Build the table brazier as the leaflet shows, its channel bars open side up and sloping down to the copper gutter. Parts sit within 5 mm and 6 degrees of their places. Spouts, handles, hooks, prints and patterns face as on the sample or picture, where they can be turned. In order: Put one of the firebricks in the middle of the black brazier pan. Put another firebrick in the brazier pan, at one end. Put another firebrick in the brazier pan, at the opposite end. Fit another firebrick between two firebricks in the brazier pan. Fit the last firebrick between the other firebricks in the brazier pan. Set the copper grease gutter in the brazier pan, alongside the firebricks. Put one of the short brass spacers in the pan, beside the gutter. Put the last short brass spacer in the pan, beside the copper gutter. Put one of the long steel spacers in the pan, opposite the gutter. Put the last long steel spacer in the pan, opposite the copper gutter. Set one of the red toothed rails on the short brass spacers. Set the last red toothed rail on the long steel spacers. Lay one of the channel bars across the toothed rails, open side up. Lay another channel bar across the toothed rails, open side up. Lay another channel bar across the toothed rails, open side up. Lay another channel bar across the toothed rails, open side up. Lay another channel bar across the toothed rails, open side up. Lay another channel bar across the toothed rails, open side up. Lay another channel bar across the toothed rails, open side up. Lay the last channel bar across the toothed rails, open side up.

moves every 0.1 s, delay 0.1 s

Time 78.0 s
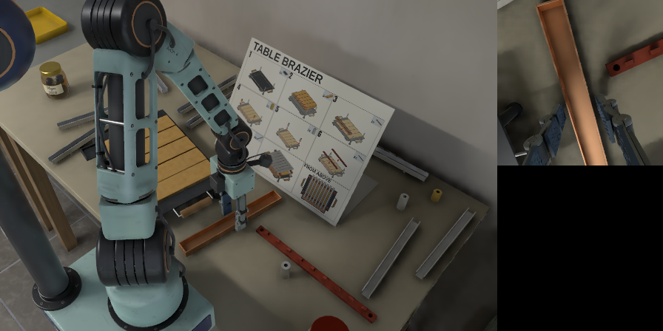C547 R492733425500600500559500419048e457587398

hold
hold
hold
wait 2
Re512497494
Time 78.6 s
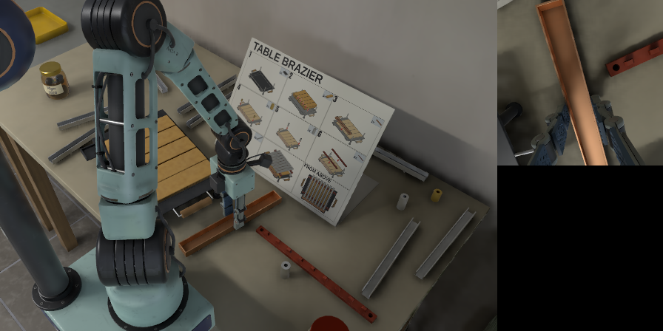C547 R492733425500600500559500419034e457587398

Re520495490
Re521496489
Re519497490
Re518498491
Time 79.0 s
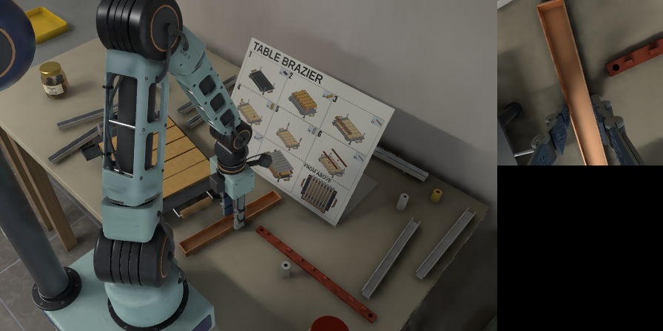C547 R492733425500600500559500419034e463586394

Re518499491
Re518499491
R500501500e517500492
Re517500492
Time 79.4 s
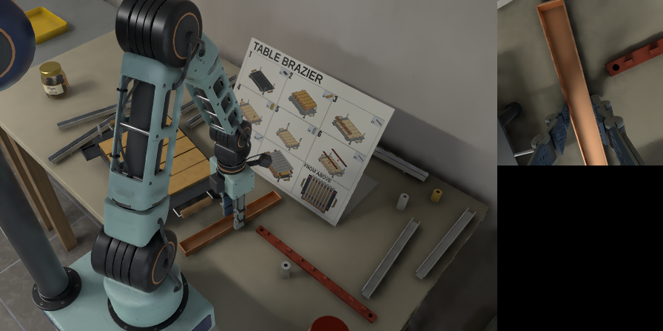C547 R492733425500600500559500419034e470585390

Re518500492
Re518501492
Re518502492
Re519502491
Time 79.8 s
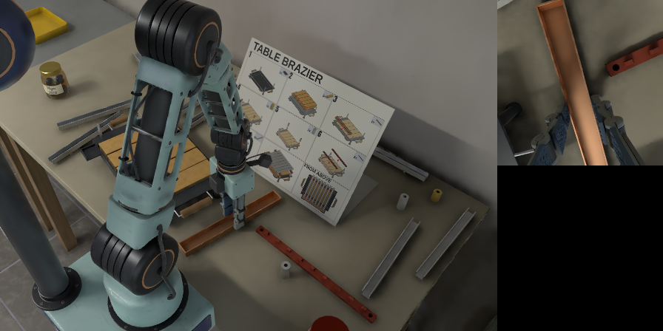C547 R492733425500600500559500419034e477585387

Re520503491
Re520504491
R500501499e521505490
Re523506490
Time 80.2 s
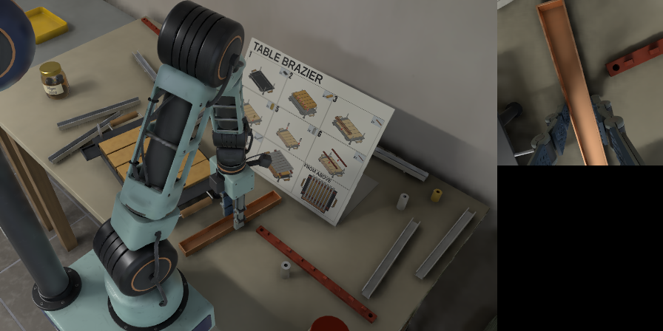C547 R492733425500600500559500419034e485586382

Re524507490
Re526509489
Re528511488
R499499500e525511487
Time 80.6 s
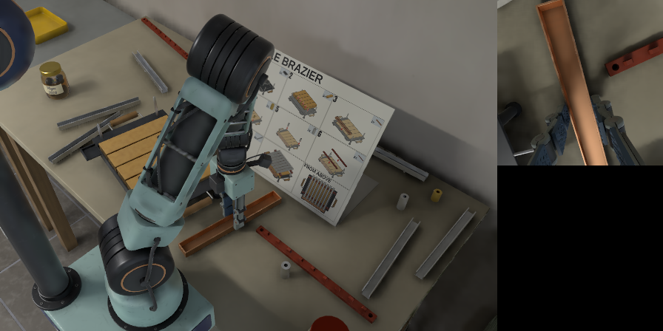C547 R492733425500600500559500419034e495589377

R499492500e513504486
R499482500e498495484
R497469500e485487478
R494459501
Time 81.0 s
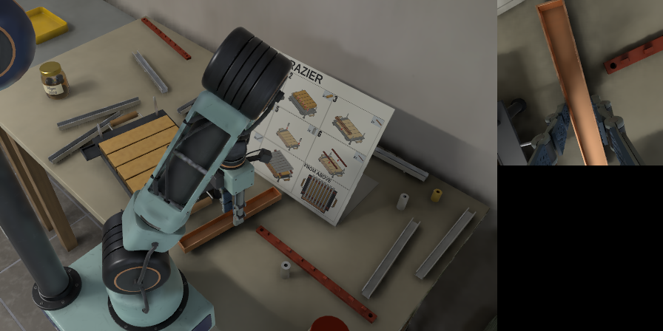C547 R492727425500600500559500419034e500590371

R488453503
R481452505e462482477
R472457506e463486483
R465464507e467489488
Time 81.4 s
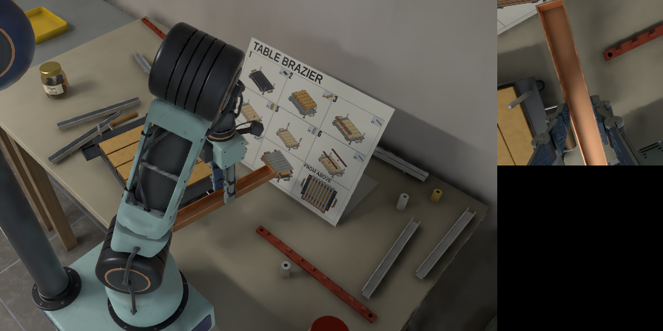C547 R486707426501600500558500419034e486582360

R461473508500497501500
R464481508500494501500
R471487507500488501500
R478493505500484501500
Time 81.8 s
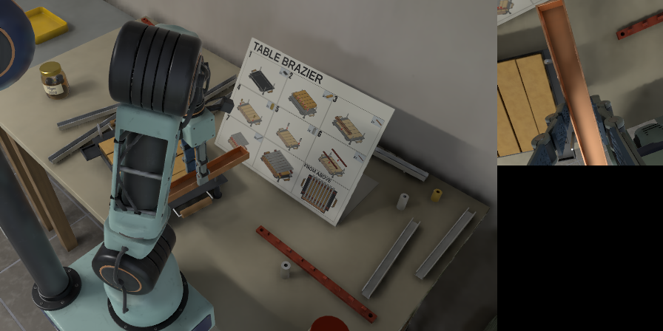C547 R470697430501600500564500423034e475578356

R481496504500482501500
R482496504500481501500
R483497504500482500500
R483498504500482500500
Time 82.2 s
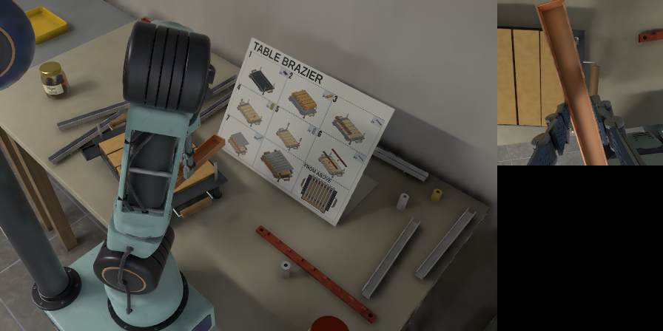C547 R462695432500600500583500444034e477579358

R483498504500482501500
R483498504500482501500
R483499503500482501500
R482499504500482500500
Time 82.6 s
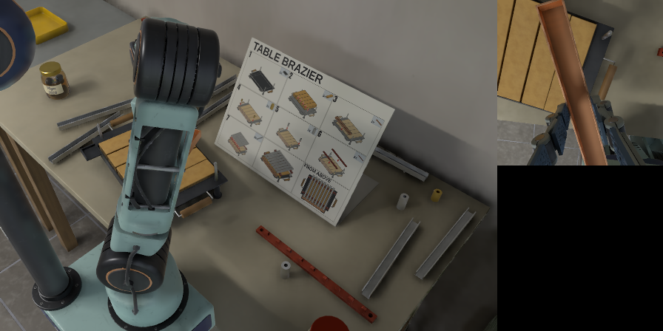C547 R456694433500600500594500465034e479580361

R483499504500482500500
R483499504500482500500
R483499504500482501500
R483499504500482501500
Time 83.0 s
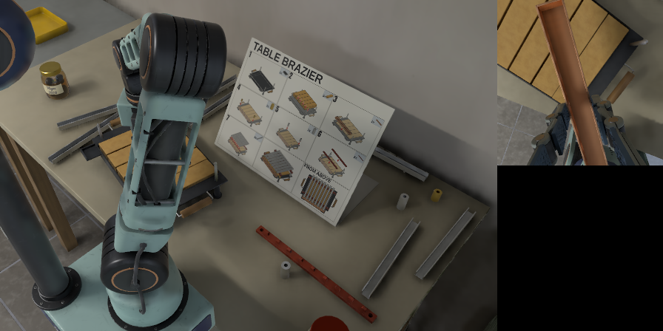C547 R448694435500600500600500492034e481580366

R483500504500482500500
R482500503500482500500
R483501504501482501500
R483501504501482501500
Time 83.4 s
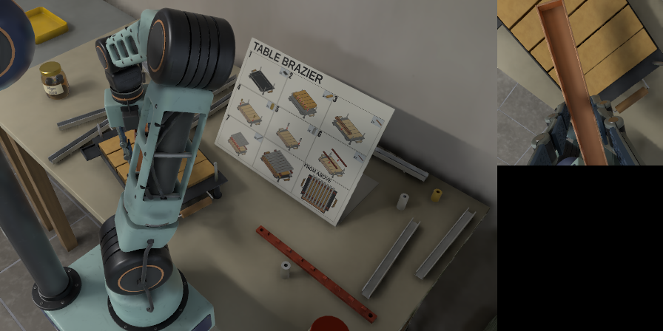C547 R439694437500600500597500523034e482582372

R483501504500482500500
R482502504500482500500
R480504504500483500500e503509522
R476506505500485501500
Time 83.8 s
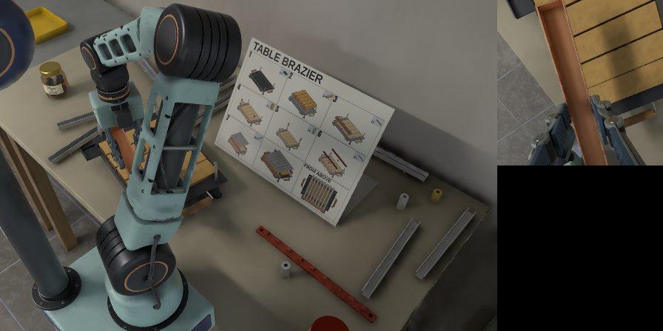C547 R431695439500600500587500549034e484585380

R471513507500492501500
R471519506
R480520504
R492516502
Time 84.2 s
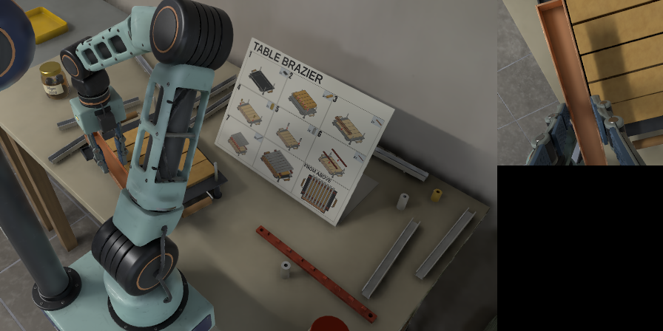C547 R421701441499600499581501558034e481589392

R499508500
hold
hold
hold
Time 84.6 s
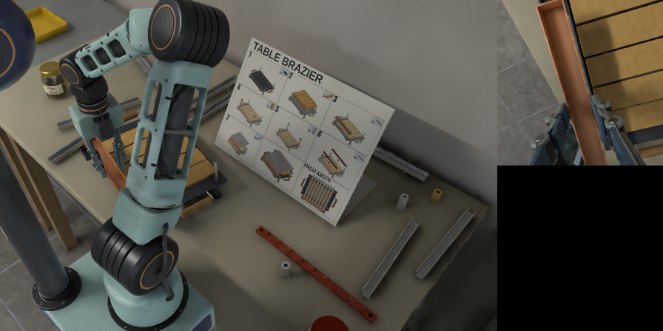C547 R419705442499600500581501558034e479590396

R495502506
R491507512
R487514516
R486518517501500500500
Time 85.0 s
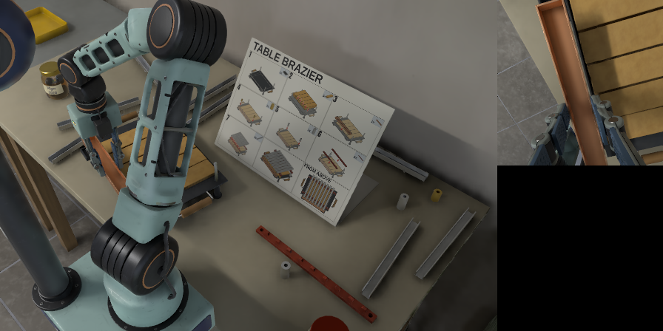C547 R416708445499600499581501558034e478592400

R490518513
R495514506e498510514
R499507502e501506507
hold
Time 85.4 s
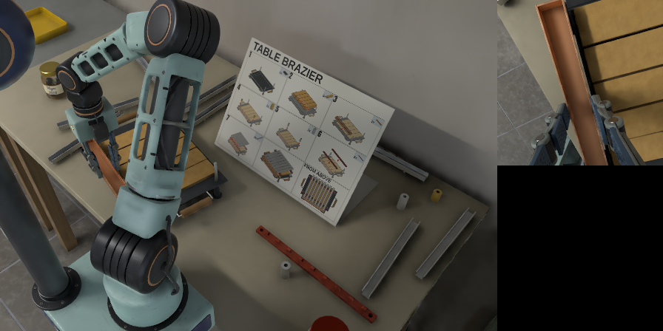C547 R412715449499600500581501558034e475598409

hold
hold
hold
R500501499
R500503499
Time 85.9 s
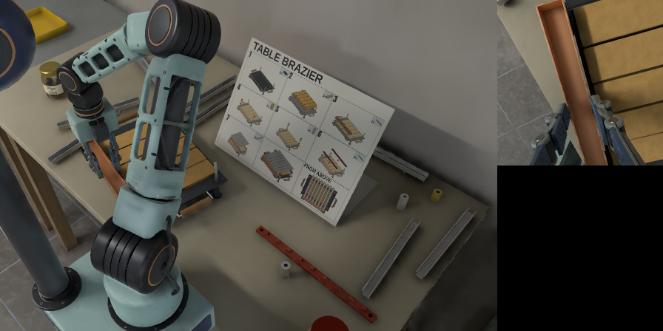C547 R413715450499600500581501558034e475598409

R500505500
R500504500
R500504500
R500504499
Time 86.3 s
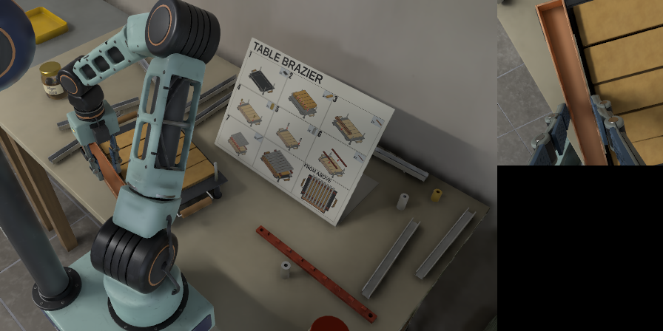C547 R413717450499600500581501558034e475598410

R500504500
R500504500
hold
hold
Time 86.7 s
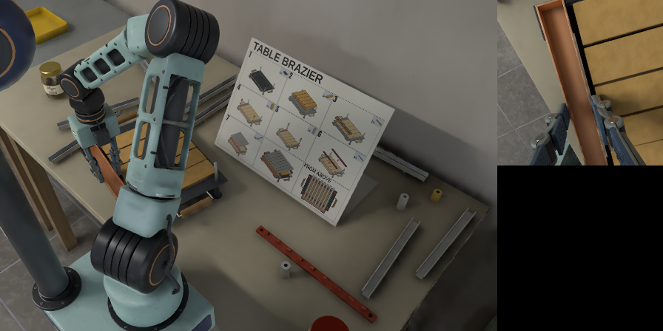C547 R413719449499600500581501558034e475599411

hold
R501500500500500500510
R500500500500500500506
hold
R500500500
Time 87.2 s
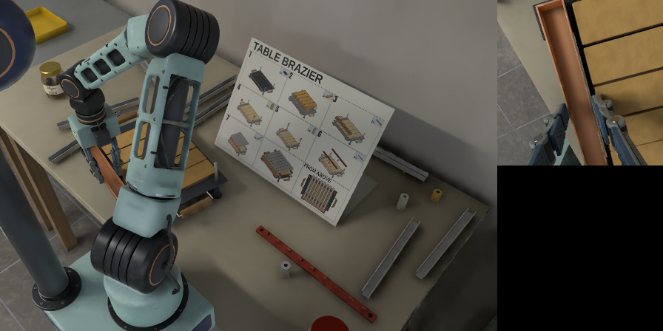C547 R413719449499600500581501558041e475599411

hold
hold
R501493500
R505485499500500500505
R517484495
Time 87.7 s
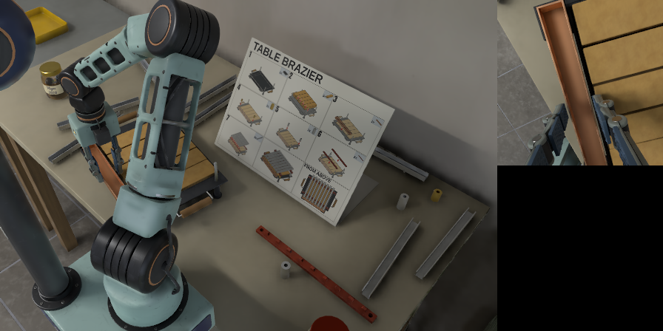C547 R413718449499600500581501558040e475599410

R531488492500501499500
R543493489500503499500e522488471
R549498488500506499500
R552501488501509499500
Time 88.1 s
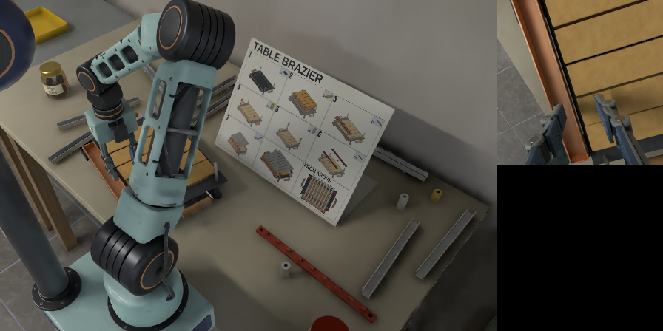C547 R428712445500600501583500556045e481593400

R552501487501511498500
R551501487501512497500
R553501487501512497500e506489467
R552501487502512498500e505491469
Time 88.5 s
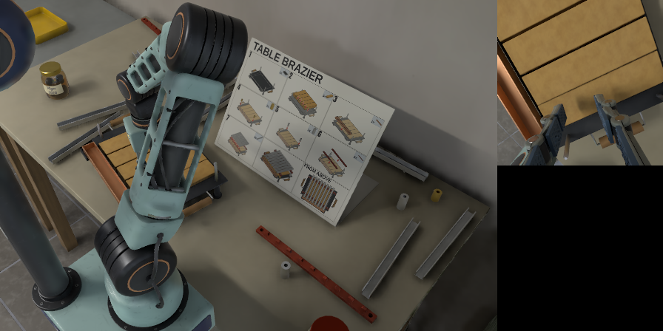C547 R451713440503600503591496541045e486587384

R552501488502513498500e502492470
R552501488502513497500e499493472
R551502488502512497500
R552501488502512498500
